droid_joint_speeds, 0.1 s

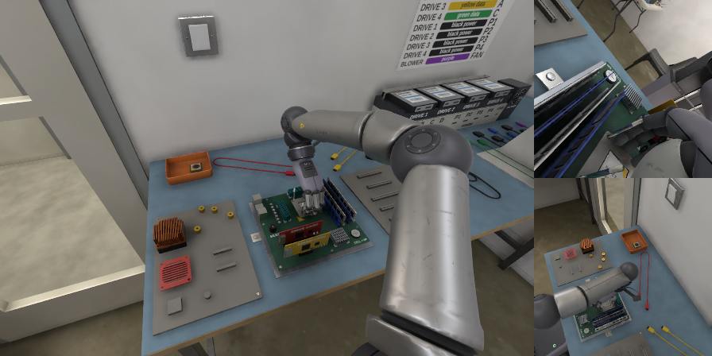R joints 132 48 27 75 137 107 18, 420 -341 28, -1 1 -100, -98 21 1, 45, tips 12 11 104, 17 67 105, 3 70 105, -11 62 102. Torso joints 652. Base. Head -30 42. Camera 123 -44 475, 64 -37 -67, -50 -87 0

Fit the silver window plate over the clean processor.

[-0.02, 0.00, 0.00, -0.02, 0.00, 0.00, -0.01, 0.63, 0.000, 0.000, 0.000, 0.000, 0.000, 0.000, 0.000, 0.000, 0.000, 0.000, 0.000, 0.000, 0.000, 0.000, 0.000, 0.00, 0.00, 0.00]
